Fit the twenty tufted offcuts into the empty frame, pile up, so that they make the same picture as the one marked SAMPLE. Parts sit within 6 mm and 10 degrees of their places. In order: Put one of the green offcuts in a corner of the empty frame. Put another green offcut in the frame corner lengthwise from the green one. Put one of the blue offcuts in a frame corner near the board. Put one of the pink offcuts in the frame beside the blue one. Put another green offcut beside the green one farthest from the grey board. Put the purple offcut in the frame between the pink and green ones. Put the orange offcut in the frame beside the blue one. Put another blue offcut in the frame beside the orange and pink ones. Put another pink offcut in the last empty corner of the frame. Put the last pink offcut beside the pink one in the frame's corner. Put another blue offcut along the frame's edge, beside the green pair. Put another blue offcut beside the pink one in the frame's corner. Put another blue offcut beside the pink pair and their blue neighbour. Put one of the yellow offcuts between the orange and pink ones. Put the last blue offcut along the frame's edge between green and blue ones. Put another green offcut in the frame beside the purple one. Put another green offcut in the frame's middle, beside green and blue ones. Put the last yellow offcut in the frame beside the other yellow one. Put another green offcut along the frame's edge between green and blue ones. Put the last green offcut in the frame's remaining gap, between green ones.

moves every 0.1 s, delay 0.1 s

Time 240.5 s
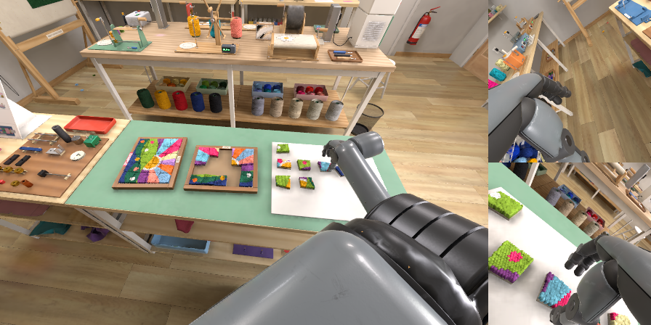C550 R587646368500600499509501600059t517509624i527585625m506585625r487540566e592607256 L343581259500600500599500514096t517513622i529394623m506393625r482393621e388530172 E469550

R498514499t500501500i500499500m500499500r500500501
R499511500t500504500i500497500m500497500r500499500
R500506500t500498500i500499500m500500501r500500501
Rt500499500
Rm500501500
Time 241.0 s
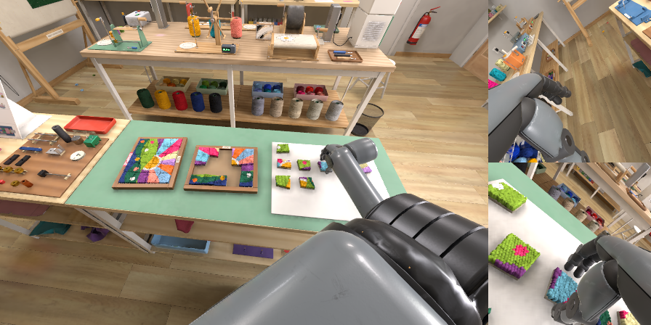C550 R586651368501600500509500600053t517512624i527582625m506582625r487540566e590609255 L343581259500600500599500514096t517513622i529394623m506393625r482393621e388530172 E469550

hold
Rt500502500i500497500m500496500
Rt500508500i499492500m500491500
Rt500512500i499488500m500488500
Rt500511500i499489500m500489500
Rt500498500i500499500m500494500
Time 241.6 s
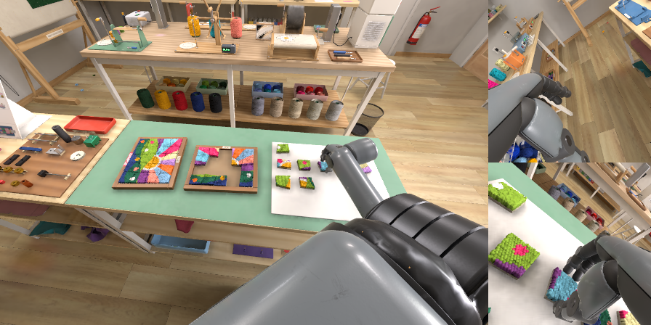C550 R586651368501600500509500600040t517518624i526575625m506574625r487540567e590609255 L343581259500600500599500514096t517513622i529394623m506393625r482393621e388530172 E469550

Rt501503499i500498499m500499499
Rt501508498i500497499m500499498r500500498
Rt501514498i500495499m500498498r500500497
R500499500t501512498
R500493500i499493499m500495499r500500497
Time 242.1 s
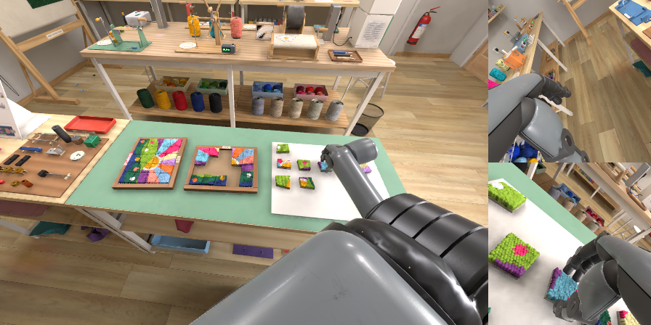C550 R586651368501600500509500600039t517518623i526574625m506573624r487540564e590609255 L343581259500600500599500514096t517513622i529394623m506393625r482393621e388530172 E469550

R499487500r500500497
R492486500499497500500
R483486501499494500500m500495499r500500497
R472486502500490500500
R461487502500485501500
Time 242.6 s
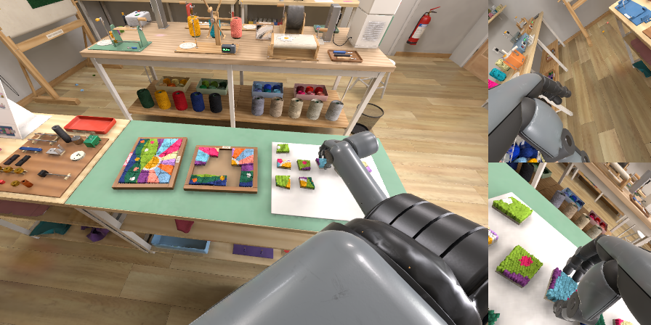C550 R581644368501600499503501600039t517518623i526574625m506573624r487540560e592608257 L343581259500600500599500514096t517513622i529394623m506393625r482393621e388530172 E469550

R450493502500481501500r500501498
R443498503500479500500
R441500504500478500500
R441500504500478500500r500501498
R440500503500478501500
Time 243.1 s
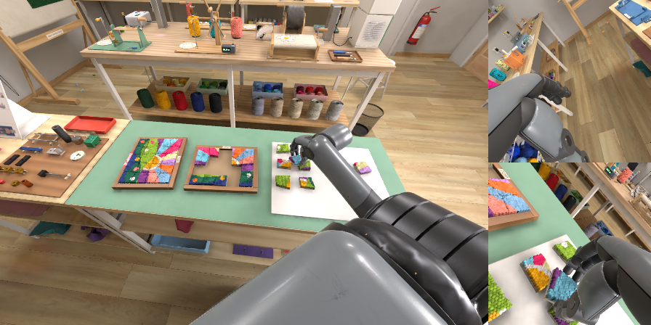C550 R552642370501600499466501594039t517518623i526574625m506573625r487541558e592607265 L343581259500600500599500514096t517513622i529394623m506393625r482393621e388530172 E469550

R440499503500478501500
R441499504500478501500
R441500504500478500500
R441500504500478500500
R441500504500478501500
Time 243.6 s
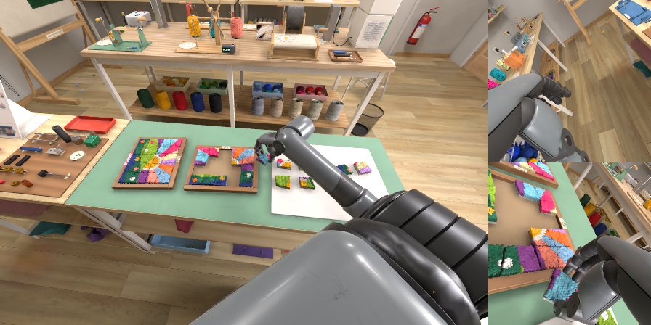C550 R518642372501600499430501571038t517518623i526573625m506572624r486542556e587607282 L343581259500600500599500514096t517513622i529394623m506393625r482393621e388530172 E469550

R440499504500478501500
R440499503500478501500
R440499503500479501500e463498534
R442500504500479501500e459496531
R448501503500481501500
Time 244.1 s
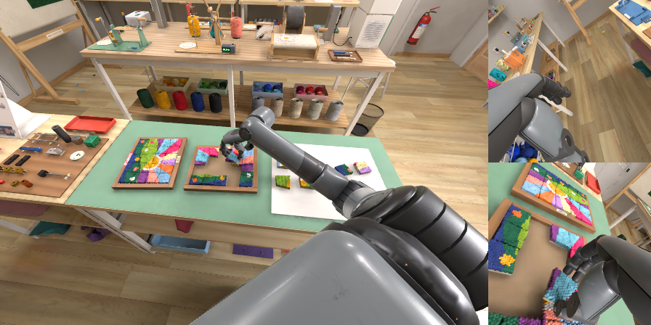C550 R485642374501600499407501536038t517518623i526573625m506572624r486542556e571606303 L343581259500600500599500514096t517513622i529394623m506393625r482393621e388530172 E469550

R457503503500484501500
R468505502500488501500
R479504501500493501500
R490502500500497500500
hold
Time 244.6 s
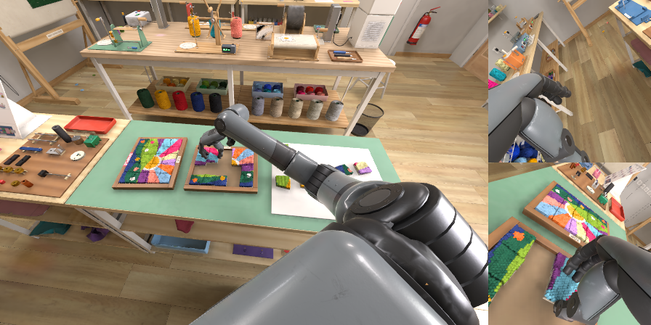C550 R467644375501600499401501513038t517518623i526573625m506572624r486542556e555602313 L343581259500600500599500514096t517513622i529394623m506393625r482393621e388530172 E469550

R501500500
hold
hold
hold
R500502501501500500500
R500505502
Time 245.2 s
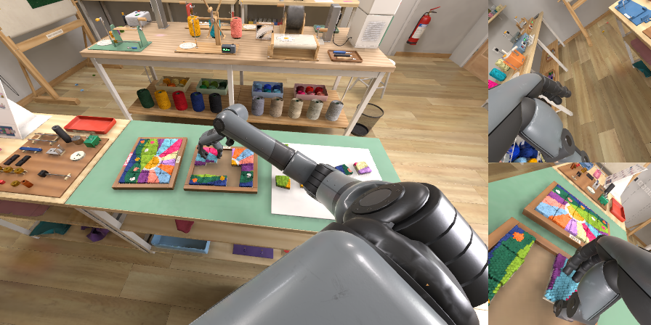C550 R466644375501600499401501513038t517518623i526573625m506572624r486542556e554602314 L343581259500600500599500514096t517513622i529394623m506393625r482393621e388530172 E469550

R500507501
R499507501
R498506502
R497504504
R498502503
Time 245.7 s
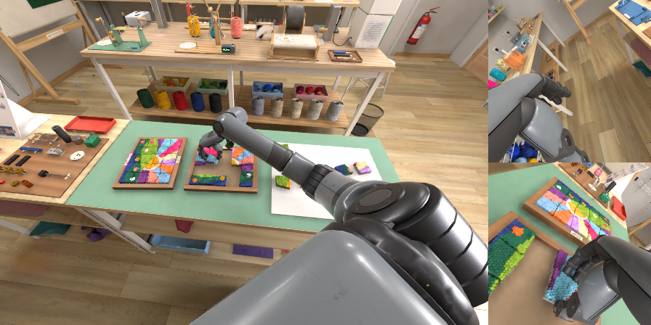C550 R466648376501600500401501512038t517518623i526573625m506572624r486542556e553603314 L343581259500600500599500514096t517513622i529394623m506393625r482393621e388530172 E469550

R500501501
hold
hold
Rt500508499i500496499m500497499
Rt500503500i500499500m500499500
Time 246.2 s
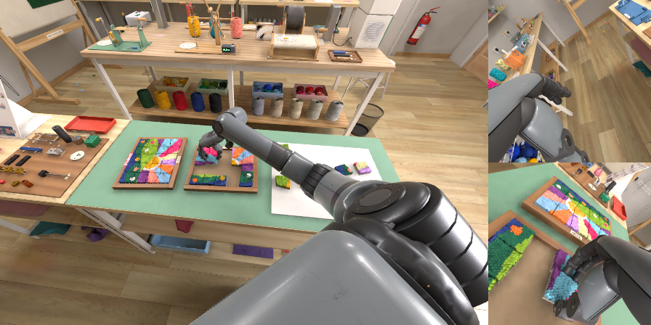C550 R465648376501600500401501512038t517518623i526573625m506572624r486542556e552602314 L343581259500600500599500514096t517513622i529394623m506393625r482393621e388530172 E469550

Rt500499500i500501500m500501500
Rt500499500i500501500m500501500
Rt500498500i500502500m500502500
Rt500498500i500503500m500503500
Rt500495500i501506500m500507500r500499502
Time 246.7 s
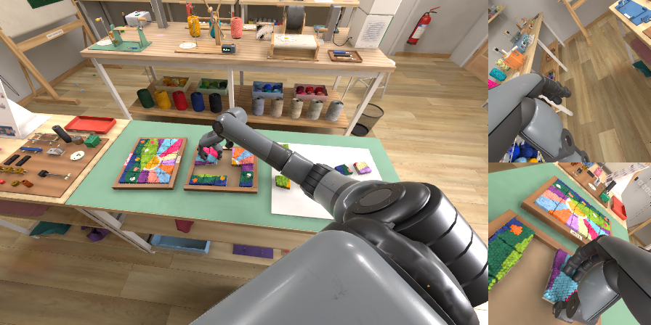C550 R466648377501600500401501512042t517516623i526575625m506574625r486542556e552602314 L343581259500600500599500514096t517513622i529394623m506393625r482393621e388530172 E469550

Rt500490500i501512500m500512500r500499505
Rt500488500i501513500m500514500r500498506
Rt500492500i501509500r500498506
Rr500499505
Rr500500504
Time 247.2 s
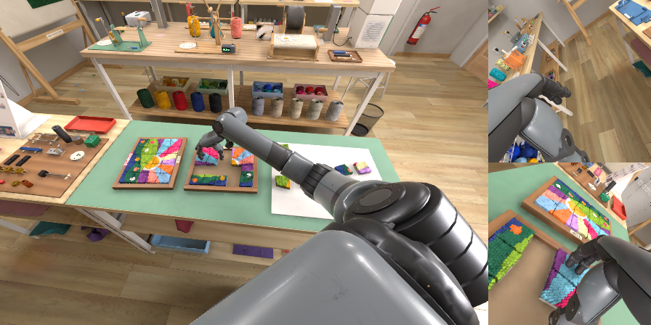C550 R466648377501600500401501512069t517504624i527590625m506589625r487540563e552602314 L343581259500600500599500514096t517513622i529394623m506393625r482393621e388530172 E469550

hold
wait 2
R500499500
R500498500
R500494500
R501490500500501500500
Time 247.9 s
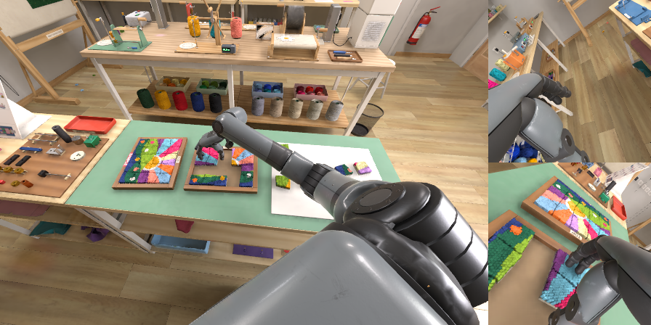C550 R465648376501600500401501512070t517503624i527590625m506590625r487540566e552602314 L343581259500600500599500514096t517513622i529394623m506393625r482393621e388530172 E469550

R508487500500504501500
R517487499500508500500
R529489498500514500500
R539490497499520500500
R550494496499526500500
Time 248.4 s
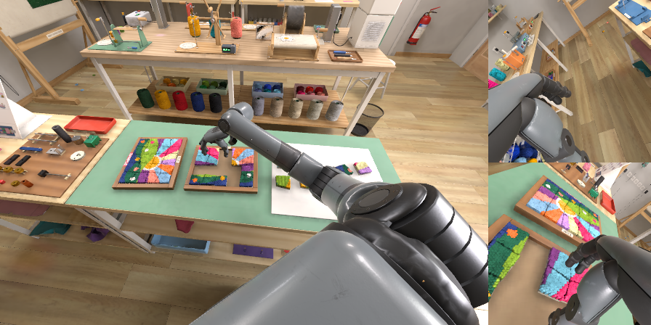C550 R473641376500600500403500525070t517503624i528590625m506590625r487540566e560603311 L343581259500600500599500514096t517513622i529394623m506393625r482393621e388530172 E469550

R557499496500530500500
R560501496500531500500e532512461
R560501496500531500500e525511461
R560501496500531499500e521508462
R560501497499531499500e516506464
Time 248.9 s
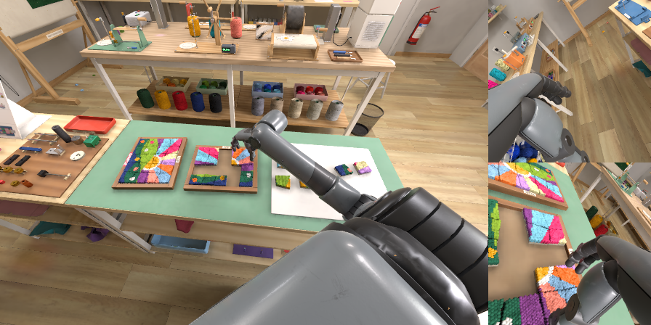C550 R503639374499600500431500573070t517503624i528590625m506590625r487540566e578609292 L343581259500600500599500514096t517513622i529394623m506393625r482393621e388530172 E469550

R560501497499531499500
R560501496500531499500
R560501496500531499500
R561501496499531499500
R560501497499531500500
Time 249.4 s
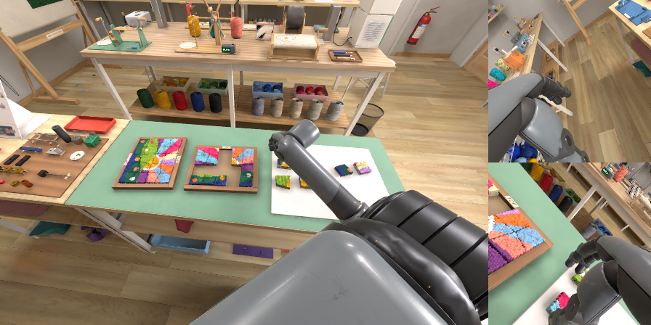C550 R537639372500600500484500599070t517503624i528590625m506590625r487540566e584612273 L343581259500600500599500514096t517513622i529394623m506393625r482393621e388530172 E469550

R560502497500532499500
R561502496500532499500
R561501496500531499500
R560503496499531499500
R560504497499532500500e497502503
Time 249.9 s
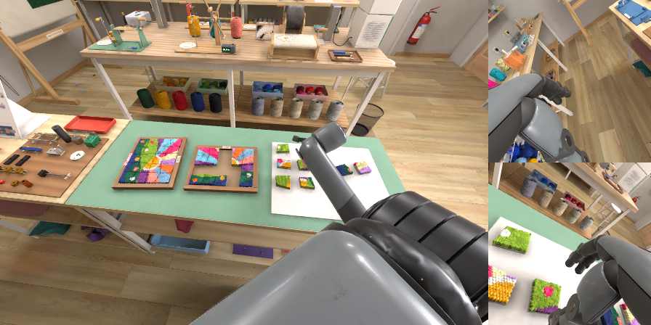C550 R570639370500600500543500590070t517503624i528590625m506590625r487540566e583614264 L343581259500600500599500514096t517513622i529394623m506393625r482393621e388530172 E469550

R560505497499532500500
R560506497499531499500
R560508496499531499500
R559508496499531499500
R552507497500528500500e501495519
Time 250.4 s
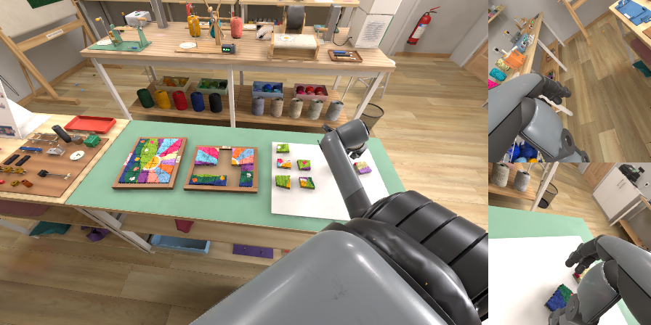C550 R604641368500600499586501550070t517503624i528590625m506590625r487540566e581615269 L343581259500600500599500514096t517513622i529394623m506393625r482393621e388530172 E469550

R544507498500523500500e503494518
R532507498499517499500
R520506499499511499500
R510504500500505500500
hold
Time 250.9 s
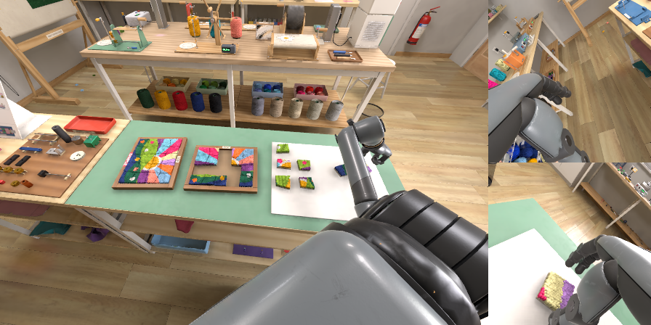C550 R625645367500600499599500514070t517503624i528590625m506590625r487540566e581612277 L343581259500600500599500514096t517513622i529394623m506393625r482393621e388530172 E469550

hold
hold
R498507499500501500500t500501500
R497514499500502499500t500505500i500498500m500498500
R498515500t500503500i500499500
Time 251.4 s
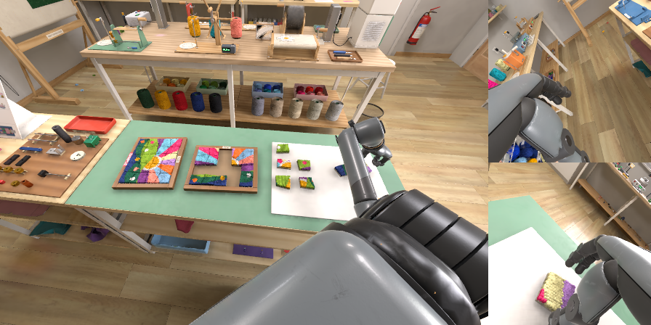C550 R625647367500600499599500511070t517504624i528590625m506590625r487540566e581613278 L343581259500600500599500514096t517513622i529394623m506393625r482393621e388530172 E469550

R499511500
R499506500t500506500i500497500m500496500r500500499
R500502500t500501500i500501500m500499500r500500501
Rt500499500i500499500
Rr500500501
Rt500503500i500498500m500497500
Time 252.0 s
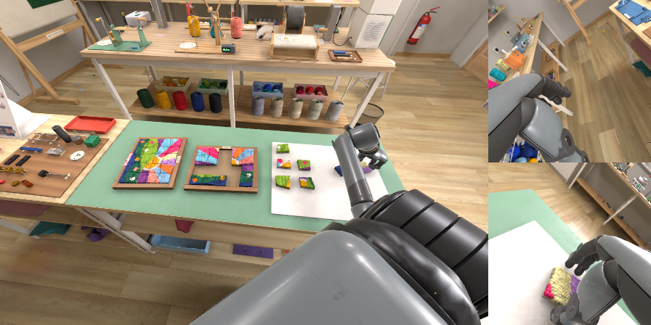C550 R625651367501600499599499511063t517508624i527588625m506587625r487540567e580613277 L343581259500600500599500514096t517513622i529394623m506393625r482393621e388530172 E469550

Rt500509500i499493500m500491500
Rt500512500i499489500m500488500
Rt500511500i499489500m500488500
Rt500499500i500501500m500499500
Rt500503500i500502500m500499499r500500499
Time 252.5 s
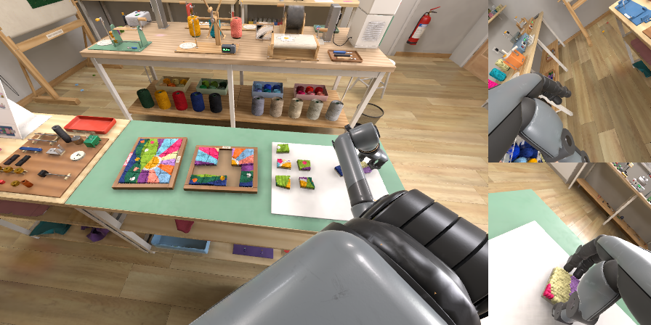C550 R625651367501600499599499511048t517514624i526578625m506579625r487540567e580613277 L343581259500600500599500514096t517513622i529394623m506393625r482393621e388530172 E469550

Rt501508499i500501500m500497499r500500497
Rt501511499i500497500m500495499
R500499499t500509499m500495499r500500497
R500493499t500511498i500494499m500492498r500500497
R499487500r500500497
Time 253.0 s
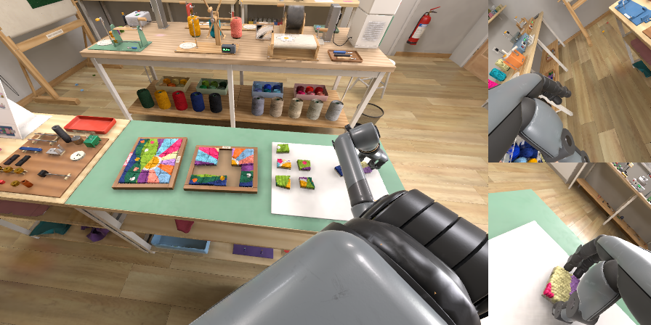C550 R625651367501600499599499511048t517515624i527580625m506580625r487540564e580613277 L343581259500600500599500514096t517513622i529394623m506393625r482393621e388530172 E469550

R492485501500498500500r500500497
R483486502500496500500i500496500r500500497
R472487504500493500500
R461488505500490500500t501511499r500501497e496503496
R451493507500487501500
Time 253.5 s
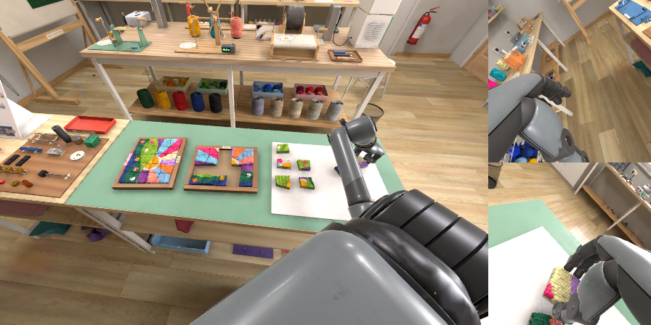C550 R615643368501600499598499519048t517515623i526579625m506579625r487540559e579614277 L343581259500600500599500514096t517513622i529394623m506393625r482393621e388530172 E469550

R444498507500485501500
R441500508500484500500r500501499
R440500508499484500500
R440500508499484501500e491504502
R440500508500484501500
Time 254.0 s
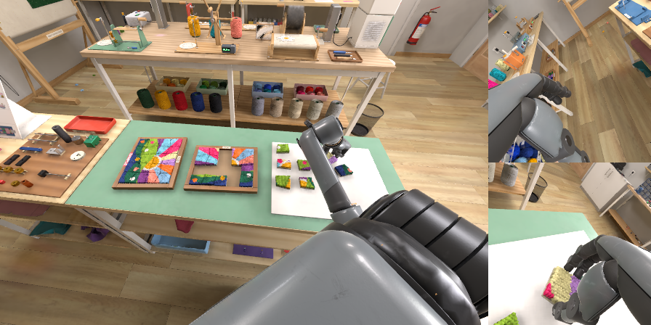C550 R584642372501600499588500547048t517515623i526579625m506579624r487542557e573617275 L343581259500600500599500514096t517513622i529394623m506393625r482393621e388530172 E469550

R441500508500484500500
R441500508500484500500
R441501508500484501500
R441500508500484501500
R441500508500484501500e487500514
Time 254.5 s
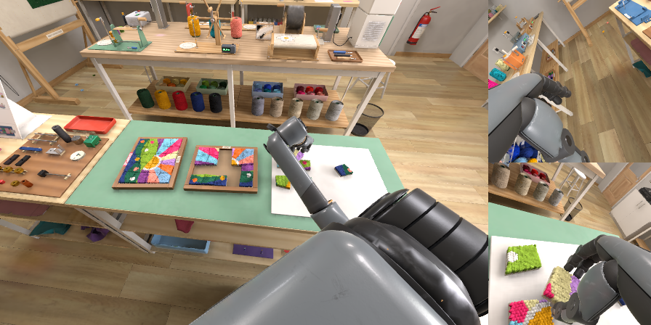C550 R550642377501600499570500572048t517515623i526579625m506579624r487542557e566619279 L343581259500600500599500514096t517513622i529394623m506393625r482393621e388530172 E469550

R441500508500484501500e487499516
R441500508500484501500
R440500508500484501500
R441500508500484500500
R441500508500484500500
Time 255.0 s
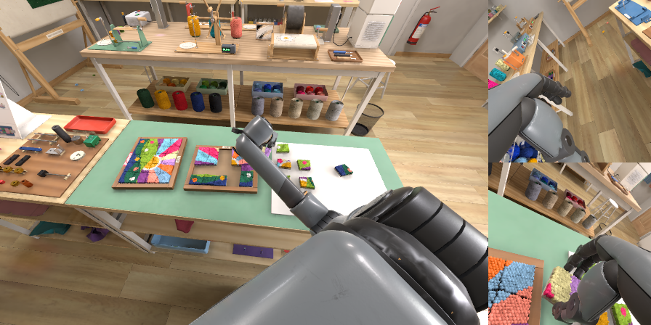C550 R517642381501600499545501589048t517515623i526579625m506579624r487542557e557618287 L343581259500600500599500514096t517513622i529394623m506393625r482393621e388530172 E469550

R441499508500484501500
R442500508500484501500
R448502507500486501500
R457503506500488501500e484492514
R469504504501491501500
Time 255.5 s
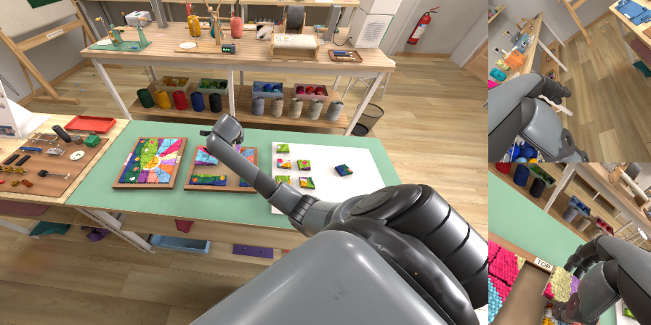C550 R486643385501600499517501598048t517515623i526579625m506579624r487542557e543615297 L343581259500600500599500514096t517513622i529394623m506393625r482393621e388530172 E469550

R481505503501495501500
R491503501500498501500
hold
hold
R501500500
hold
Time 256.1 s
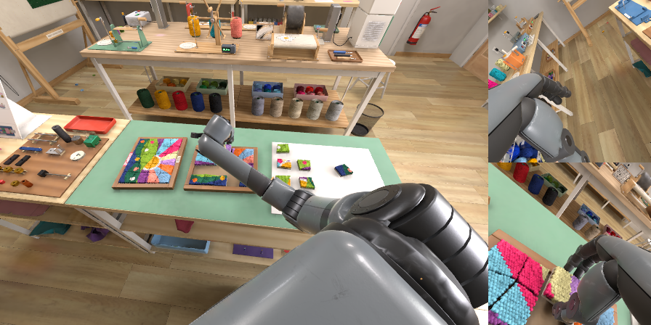C550 R479644386500600499510501599048t517515623i526579625m506579624r487542557e539613300 L343581259500600500599500514096t517513622i529394623m506393625r482393621e388530172 E469550

hold
R499502499500498492500
R499504499500496486500
R500504500500498490500
R500505500
R498503500
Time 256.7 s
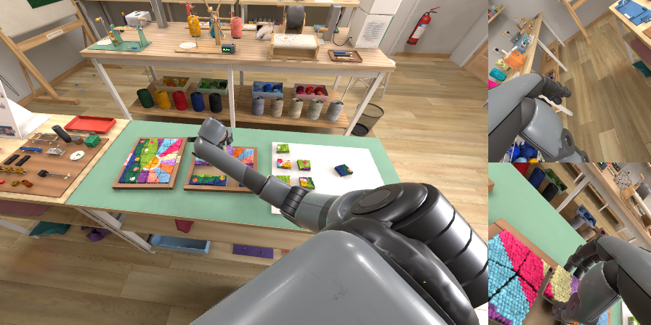C550 R479645386513599500507499600048t517515623i526579625m506579624r487542557e538612302 L343581259500600500599500514096t517513622i529394623m506393625r482393621e388530172 E469550

R496501500499500501500
R499502500500499508500
R504504500500500513500
R505506502500500509500
R503507504t499511499r500501500
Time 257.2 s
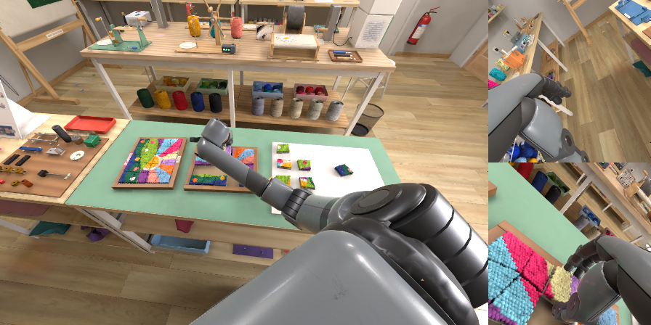C550 R478647386504600499507501600048t517515623i526579625m506579624r487542557e540613300 L343581259500600500599500514096t517513622i529394623m506393625r482393621e388530172 E469550

R501506502500500501500
hold
hold
hold
Rt501509499i500498499m500495499
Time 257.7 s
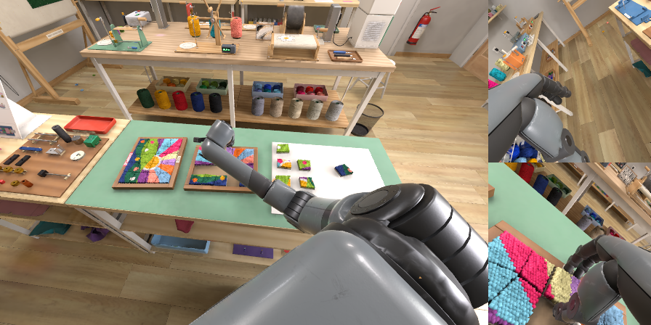C550 R479649387500600499507501600048t516514623i526578625m506579624r486543557e540614300 L343581259500600500599500514096t517513622i529394623m506393625r482393621e388530172 E469550

Rt500503500i500499500m500498500
R500500501t500499500i500501500m500501500
Rt500499500i500501500m500501500
Rt500498500i500502500m500502500
Rt500498500i500503500m500503500
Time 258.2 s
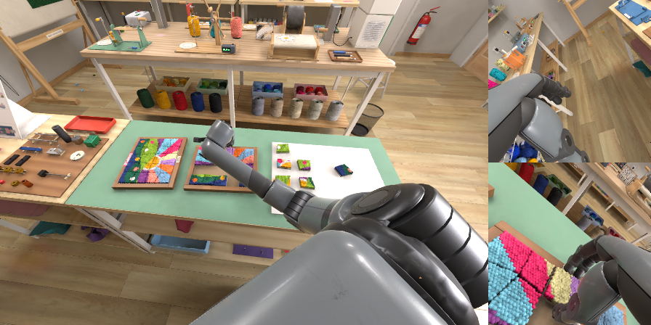C550 R479650387500600499507501600051t516512624i526579625m506580624r486543557e540614300 L343581259500600500599500514096t517513622i529394623m506393625r482393621e388530172 E469550

Rt500495500i501506500m500506500r500499501
Rt500492500i501509500m500509500r500499505
Rt501493500m500507500r500499505
Rr500499505
Rr500499505
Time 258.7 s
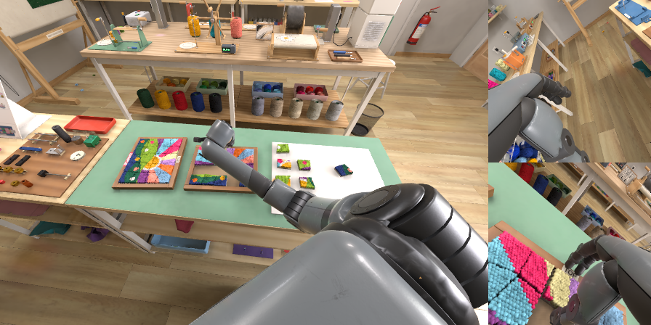C550 R479650387500600499507501600067t516505624i527588625m506589624r487542561e540614300 L343581259500600500599500514096t517513622i529394623m506393625r482393621e388530172 E469550

Rr500499505
hold
hold
hold
R500499500
R500497500
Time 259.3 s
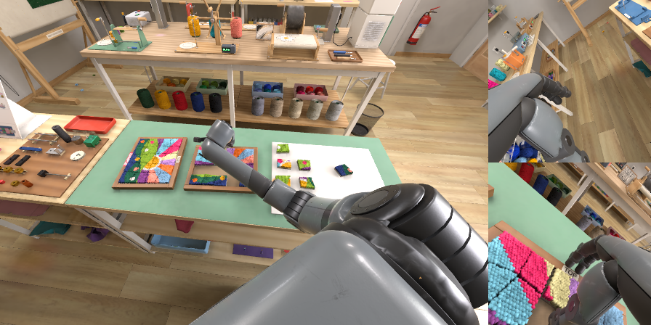C550 R479650387500600499507501600070t517503624i527590625m506590624r487540567e540614300 L343581259500600500599500514096t517513622i529394623m506393625r482393621e388530172 E469550

R500494500
R502490499
R507487498500497500500
R515487497500493500500
R527487495500488500500
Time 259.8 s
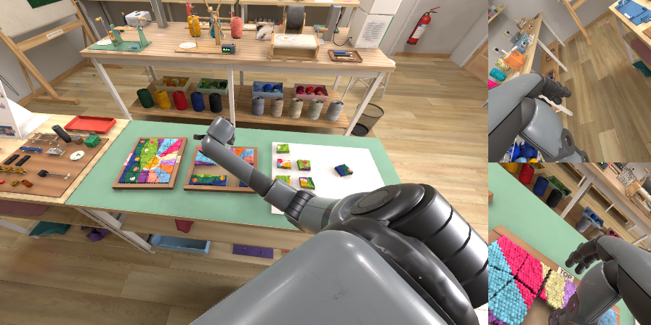C550 R480645387500600499505501600070t517503624i527590625m506590624r487540567e542614300 L343581259500600500599500514096t517513622i529394623m506393625r482393621e388530172 E469550

R537487493500483500500
R547491491500478500500e552499487
R554494490500475500500
R556497489500474500500
R556499489499473500500
